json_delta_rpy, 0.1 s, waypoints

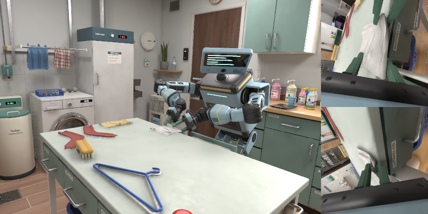R 561 -108 878, 82 17 -55, -56 0 -83, 18. L 568 -11 872, 74 -47 -48, -54 0 -84, 56. Base. Camera 1576 1003 1300, -64 -74 -20, -76 65 3

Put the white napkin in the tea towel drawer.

{"right": {"position": {"x": -0.4, "y": 1.0, "z": -1.6}, "rotation": {"roll": 0.1, "pitch": 0.1, "yaw": 0.3}}, "left": {"position": {"x": -4.3, "y": 1.1, "z": -10.0}, "rotation": {"roll": 0.6, "pitch": 0.4, "yaw": 0.6}}, "base": {"forward": 0.1, "left": -0.4, "turn_left": 0.0}}
